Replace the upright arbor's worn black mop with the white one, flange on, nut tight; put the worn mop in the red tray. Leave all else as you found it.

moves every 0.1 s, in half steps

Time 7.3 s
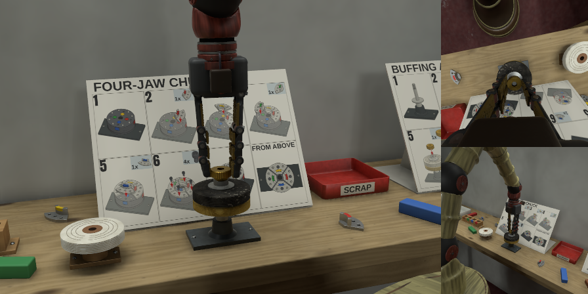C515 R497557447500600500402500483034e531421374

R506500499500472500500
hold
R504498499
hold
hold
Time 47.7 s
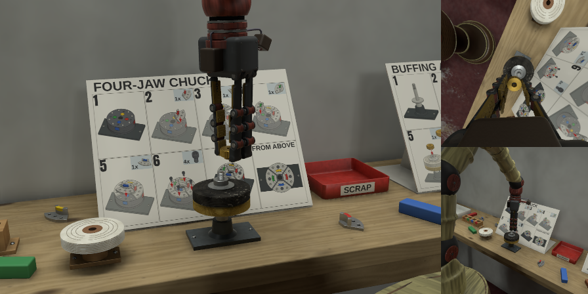C515 R503549447500600500432500574034e536419368

R534496496500538500500
R534496494498538500500
R535496492500538500500
R534496494500538498500
R532496493500538498500
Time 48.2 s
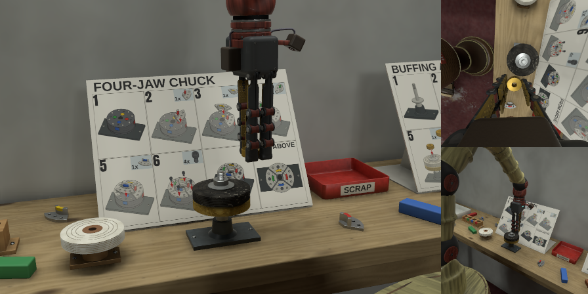C515 R511549446500600500460500592034e540418366

R532496493500538500500
R534498494500538500500
R534500496500538500500
R532504495500538498500
R530510493500536498500
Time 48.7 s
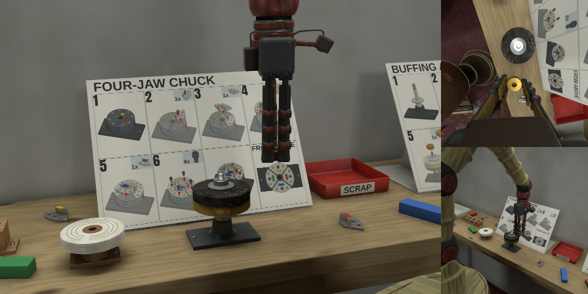C515 R520549445500600500499500600034e544417364

R529514492500536500500
R524518493500538500500
R519520496500538500500
R515524497500538498500
R511528496500538498500
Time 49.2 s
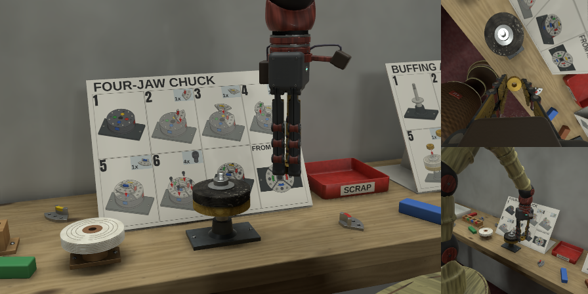C515 R526556444500600500534500594034e545418367

R507530496500538500500
R503528497502538500500
R500528498502538500500
R501528496500538500500
R501530496500538500500
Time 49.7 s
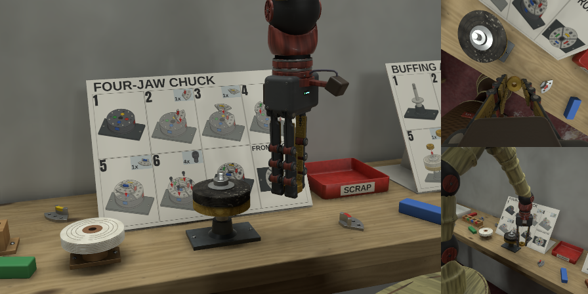C515 R527564443500600500563500578034e544422371

R500528498500538500500
R500528498502536500500
R500528498502536500500
R501528496500538500500
R500528498500538500500
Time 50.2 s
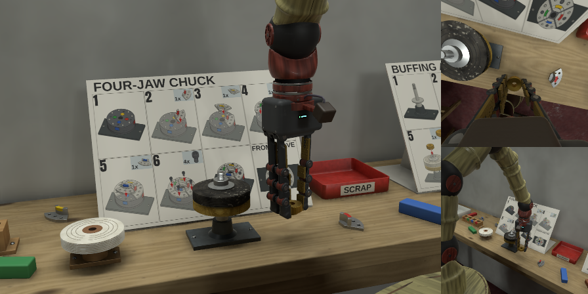C515 R527573443500600500586500551034e543426376

R500530498500536500500
R500532498500528500500
R500532498502516500500
R501528496502506500500
R501522496
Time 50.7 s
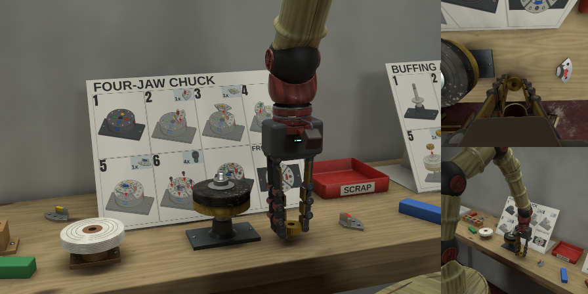C515 R527582444500600500596500527033e542431382

R500510498
R500504498500500500512
hold
hold
hold
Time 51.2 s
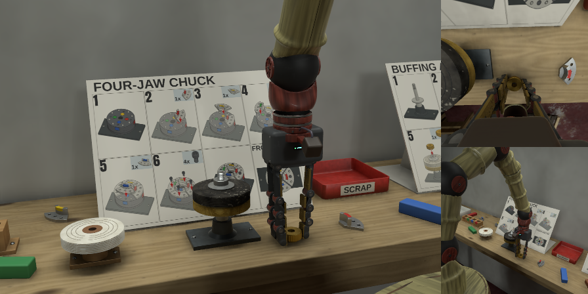C515 R527586443500600500596500527034e542432383

hold
hold
R500498498
hold
hold
hold
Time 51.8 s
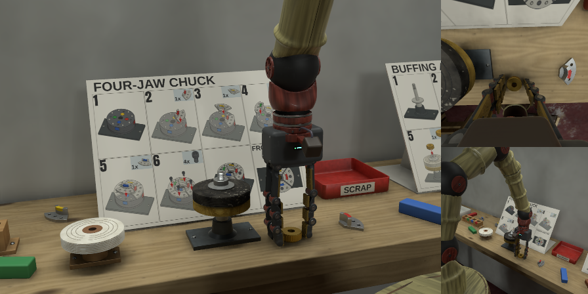C515 R527586443500600500596500527046e542432383

R500470498
R500440498
R500410498
R499396496
R494392501
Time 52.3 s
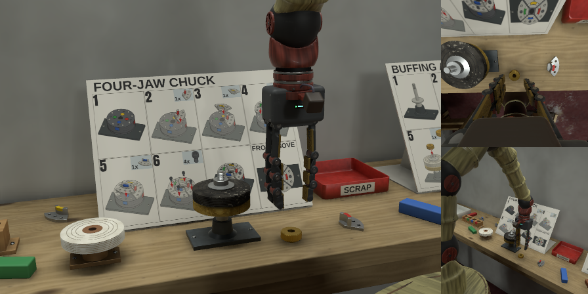C515 R527566443500600501596500527046e544423373

R487402501
R468426505
R447452508
R420476510
R403490512
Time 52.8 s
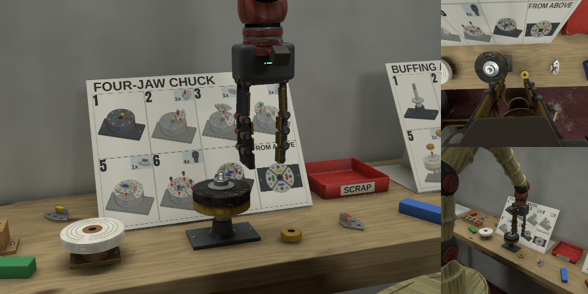C515 R513551446500600500596500527046e541419367

R405500510
R422506506
R452520503
R477534501
R494534499
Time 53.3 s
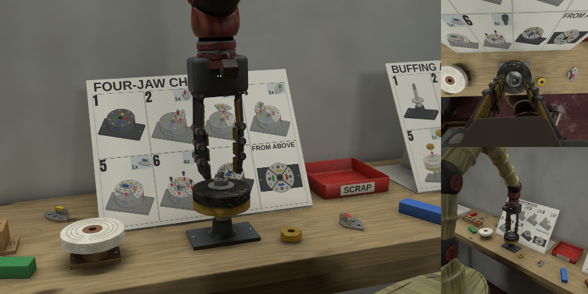C515 R497557447501600500596499527046e532423372

R502522500501500502468
R502512499
R502504499
hold
hold
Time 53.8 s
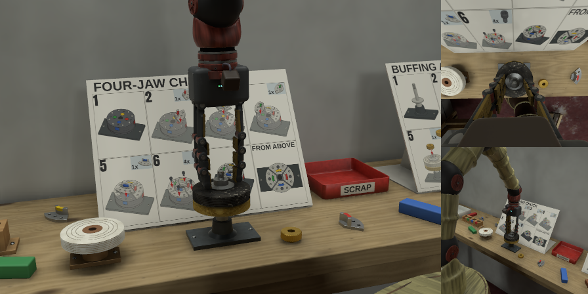C515 R497560447500600500596500527042e532425374

hold
hold
hold
hold
R500480498
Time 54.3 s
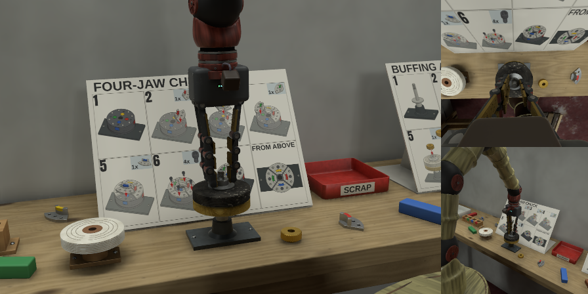C515 R497560447500600500596500527024e532425374

R500462498
R502452499
R504454499
R510458502
R520466509
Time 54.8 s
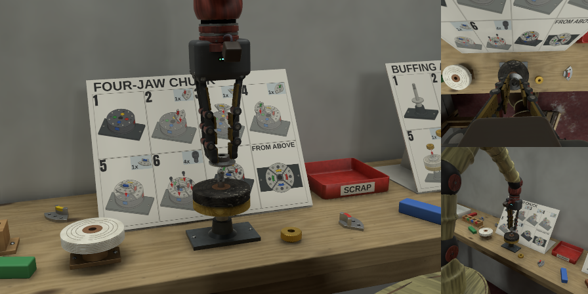C515 R499549448500600500596500527024e534421369

R544480521
R566492532
R582502538
R585512539
R571530531
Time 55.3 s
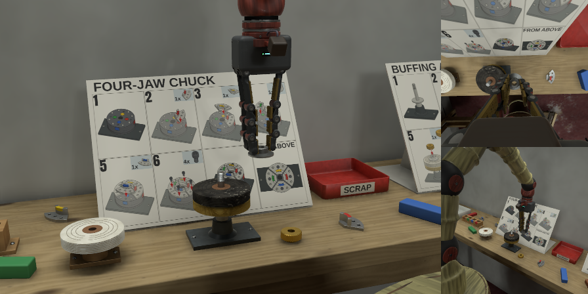C515 R515549456499600500596501527024e541421373

R548550522500500498500
R524576510
R510592502
R503596497
R499586496
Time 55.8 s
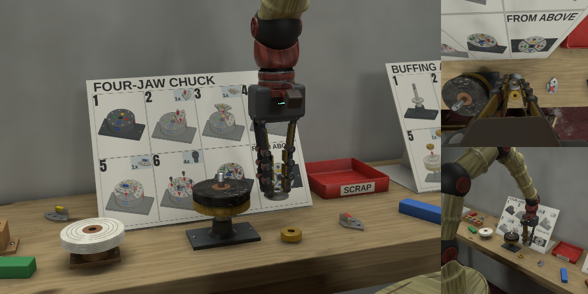C515 R523573460500600499596500527024e541431385

R499566494
R499548496
R499530496
R499520496
R499508498
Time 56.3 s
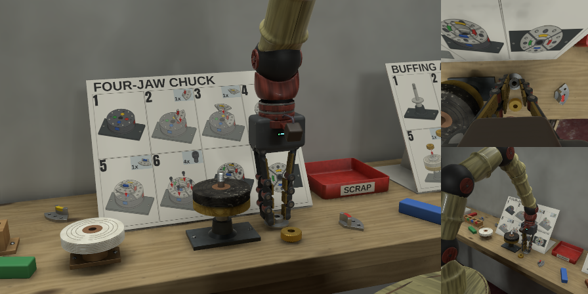C515 R523584460500600500596500527024e539437390

R499504498500500500516
hold
hold
hold
hold
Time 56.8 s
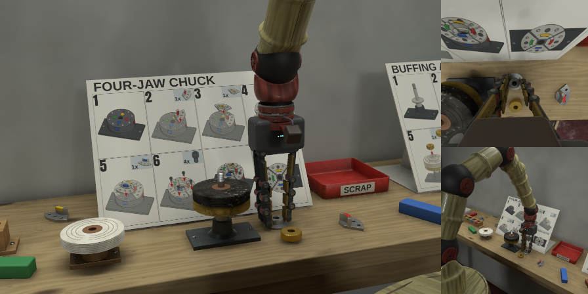C515 R522584460500600500596500527034e539438391

hold
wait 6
R499498498
hold
hold
hold
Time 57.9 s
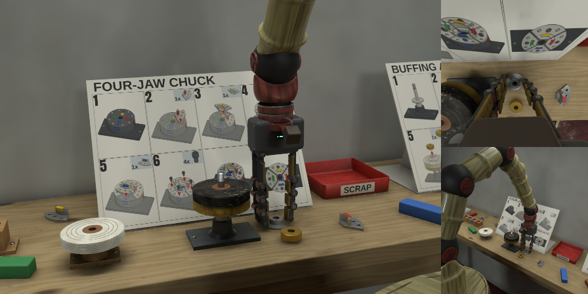C515 R522585460500600500596500527040e539438391

R500470498
R500442498
R500414498
R499402496500500500540
R497398497500500500540
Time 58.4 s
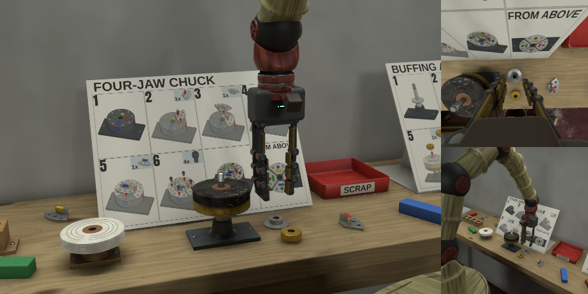C515 R522569459500600500596500527040e541430383

R489404493500500500540
R475426486498500500540
R456450477498500500540
R432474465498500500540
R416488457500500500540
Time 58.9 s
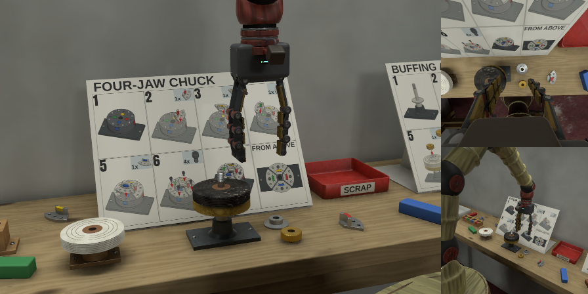C515 R513552455500600500596500527072e539422373

R419504458500500500540
R435516464500500500539
R460534476
R480546487500500502514
R495548495
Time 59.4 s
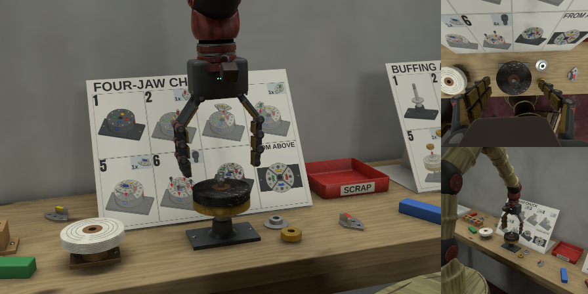C515 R497559447501600500596499527116e532424373

R500542498
R502530499
R502520499500500500467
R502510499
hold
